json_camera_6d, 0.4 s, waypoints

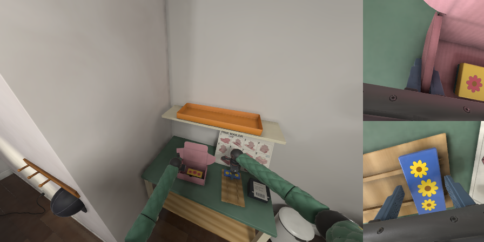R 401 422 1005, 2 86 51, 28 -49 82, 72. L -8 403 1061, 16 49 86, 95 16 -27, 9. Base. Camera 909, 0 -86 -51
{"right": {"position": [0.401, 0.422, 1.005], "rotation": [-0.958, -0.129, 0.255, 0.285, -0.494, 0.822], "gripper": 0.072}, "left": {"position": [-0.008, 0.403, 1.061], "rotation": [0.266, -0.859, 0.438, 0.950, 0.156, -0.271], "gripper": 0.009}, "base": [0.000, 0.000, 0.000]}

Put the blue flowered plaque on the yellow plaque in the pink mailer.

{"right": {"position": [0.402, 0.422, 1.005], "rotation": [-0.958, -0.128, 0.255, 0.285, -0.493, 0.822], "gripper": 0.062}, "left": {"position": [-0.008, 0.406, 1.063], "rotation": [0.265, -0.864, 0.429, 0.950, 0.156, -0.272], "gripper": 0.000}, "base": [0.000, 0.000, 0.000]}
